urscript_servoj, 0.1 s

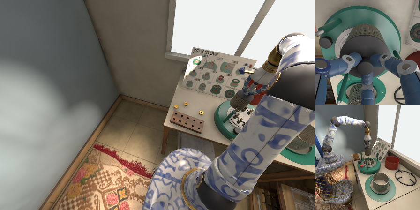R joints 11 28 -9 77 4 76 11, 538 -147 1055, 0 0 -100, 86 -51 0, 15, tips 0 -19 146, 11 6 146, -13 7 146. Torso joints 500. Base. Camera -4 173 1520, 55 18 -81, 32 -95 0
servoj([0.1868, 0.4822, -0.1502, 1.3493, 0.0646, 1.3189, 0.1961])
rq_move(228)
set_thumb([0.000, -0.019, 0.146])
set_index([0.011, 0.006, 0.146])
set_middle([-0.013, 0.007, 0.146])
set_torso([0.500])
set_base([0.000, 0.000, 0.0000])

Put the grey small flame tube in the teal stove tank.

servoj([0.2635, 0.4895, -0.1697, 1.3175, 0.0693, 1.3493, 0.1094])
rq_move(255)
set_thumb([0.000, 0.001, 0.135])
set_index([-0.012, -0.007, 0.129])
set_middle([0.012, -0.006, 0.129])
